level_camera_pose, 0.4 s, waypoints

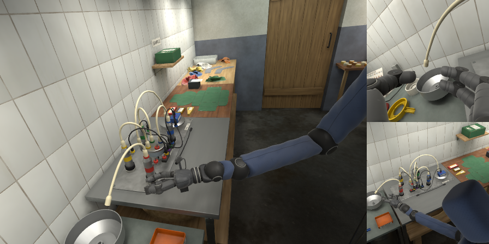R -205 551 555, -99 6 -13, -8 50 86, 45, tips 0 -34 159, 15 33 160, -15 33 160. Base. Camera 701, -5 47 88, 99 12 0
R449638389401506487492550586045t500500500i500500500m500500500 B500500500

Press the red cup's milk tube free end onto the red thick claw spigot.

R445645376401511493501562579045
